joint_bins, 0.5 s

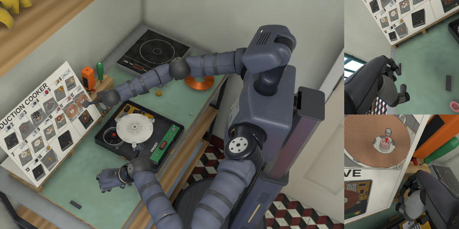R joints 67 -1 -80 43 29 -87 103, 683 -86 874, 1 -1 -100, 58 -81 2, 0, tips 17 35 106, 19 54 108, 6 44 65, -10 42 58, -22 41 52. L joints 58 73 -73 122 43 -63 62, 491 311 963, 0 0 -100, -100 -7 0, 14, tips 18 -26 107, 17 -67 108, 6 -44 74, -10 -40 66, -21 -39 59. Torso joints 756. Base. Camera 209 910 2253, 9 -61 -79, -96 -25 8

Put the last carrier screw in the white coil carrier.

133 152 125 208 132 102 120 1 127 129 128 128 127 128 128 128 128 128 128 128 128 128 128 128 128 128 128 129 128 128 37 128 128 128 128 128 128 128 128 128 128 128 128 128 128 128 127 128 128 128
